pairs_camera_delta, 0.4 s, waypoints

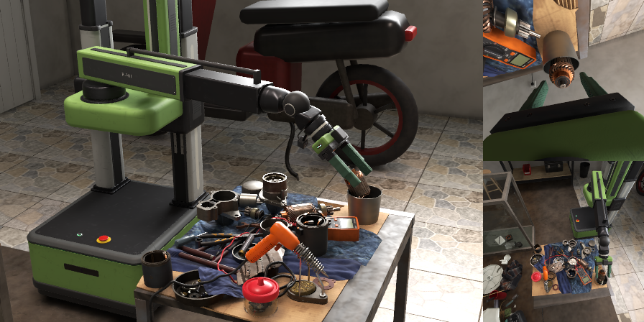R 317 39 1892, 66 74 -9, 49 -34 80, 76. Camera 1435, -2 -92 -38

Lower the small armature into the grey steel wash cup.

position x=-1 y=-46 z=-19 rotation rx=+0.0 ry=+0.0 rz=+0.1
